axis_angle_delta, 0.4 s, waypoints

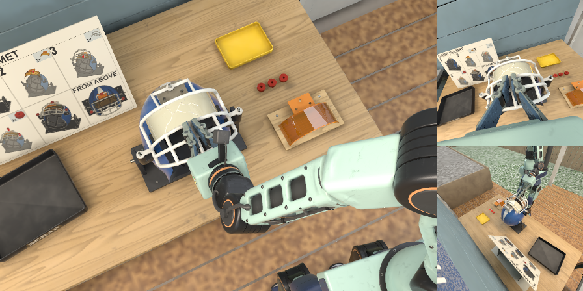R 451 322 1061, 81 12 -58, 14 -99 -1, 7. Base. Camera 115 367 1976, 30 -9 -95, -29 -96 0

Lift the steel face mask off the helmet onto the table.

position: 0.2 0.0 3.9; rotation: 0.16 -0.32 0.93 0.5; gripper: 0.0
base: 0.0 0.0 0.0
